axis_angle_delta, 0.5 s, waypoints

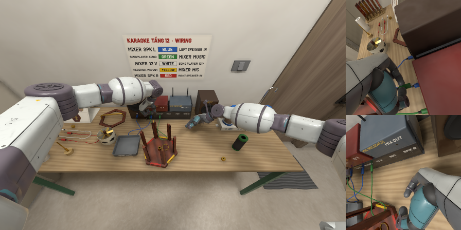R 634 -93 104, -41 82 -40, 70 0 -71, 15, tips 24 33 133, 26 83 135, 9 54 93. L 755 172 115, 9 -24 -97, 19 -95 25, 0, tips 25 -44 132, 27 -69 135, 9 -55 80. Base. Head 0 45. Camera 120 0 743, 71 0 -71, 0 -100 0

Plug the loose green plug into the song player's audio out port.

right position: 0.0 0.0 0.0; gripper: 1.4; thumb: 0.0 0.0 0.0; index: 0.0 0.0 0.0; middle: 0.0 0.0 0.0
left position: 1.0 0.0 -0.2; rotation: 0.05 0.32 0.95 1.0; thumb: 0.2 -1.4 -0.7; index: 0.3 1.4 -0.8; middle: 0.0 0.0 0.0
base: 0.0 0.0 0.0
head: -0.1 0.0
